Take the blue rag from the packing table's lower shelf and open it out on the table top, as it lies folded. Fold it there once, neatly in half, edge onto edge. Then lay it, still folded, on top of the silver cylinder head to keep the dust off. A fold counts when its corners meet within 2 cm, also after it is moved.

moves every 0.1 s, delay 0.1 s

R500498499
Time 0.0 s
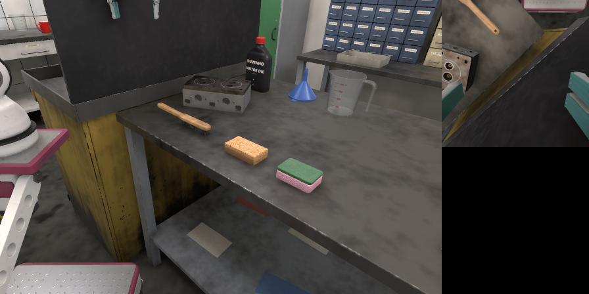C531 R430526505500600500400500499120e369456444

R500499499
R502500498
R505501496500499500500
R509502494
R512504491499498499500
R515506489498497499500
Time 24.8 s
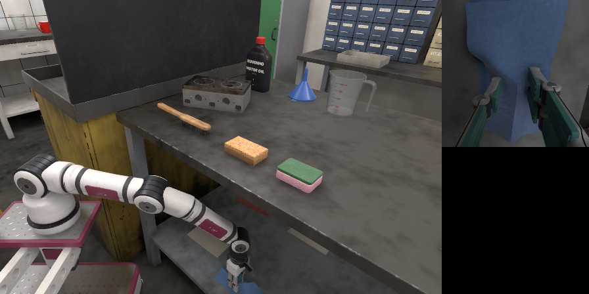C531 R519757421500600500430500429029e447645423

R499496499500500500490
R500496499500500500490
R499496499500500500494
hold
R500496500
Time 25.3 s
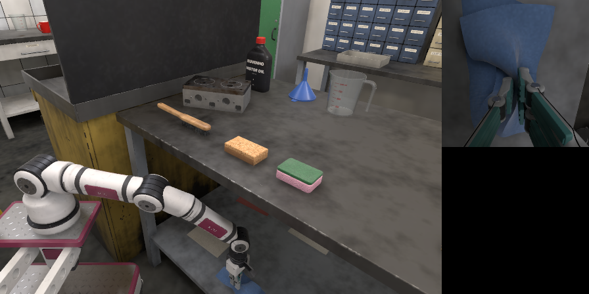C531 R518756421500600500430500429003e447644422

R500497500
hold
hold
hold
R499496499503500497500
R499494499506500493500
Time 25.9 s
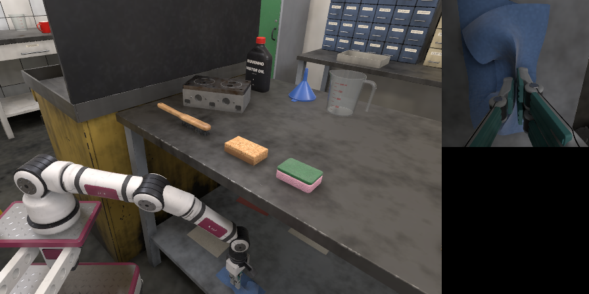C531 R518756421500600500430500429003e447643422

R499490498509500490500
R498488498512500488500
R498486497513500487500
R498486498513500487500
R498483498514500487500
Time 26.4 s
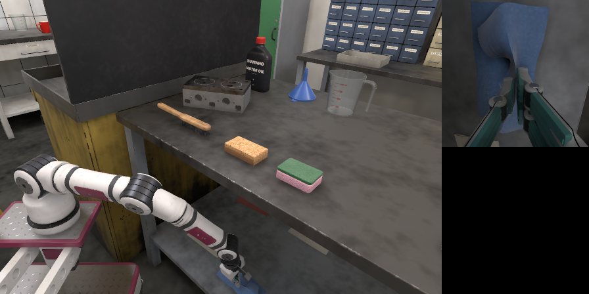C531 R518752420518597517432525431003e442633406

R498479498513500487500
R499473498511500489500
R499468498509500491500
R499466498507500493500
R499466499507499494500e479493475
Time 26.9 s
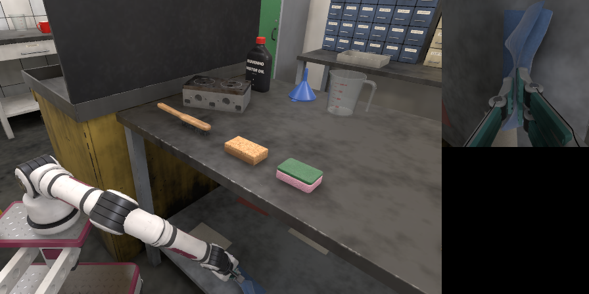C531 R517740419538585537440553440003e430629384

R499466499506499495500e480495477
R499468498506500495500e482494481
R499472499505500495500e485495485
R499477498504500496500
R496484491502502498500
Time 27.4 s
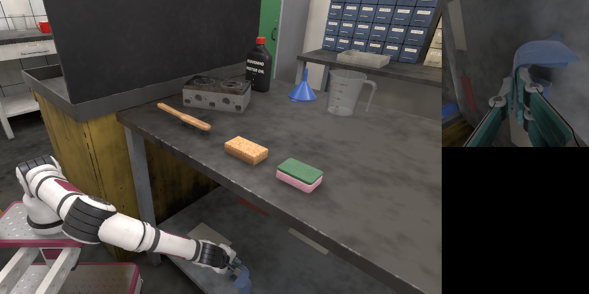C531 R516723419546577545446564445003e421624373

R494487482501504500500
R490486470500507501500
R487482462499508501500
R486478460499509501500
R487475461500509502500
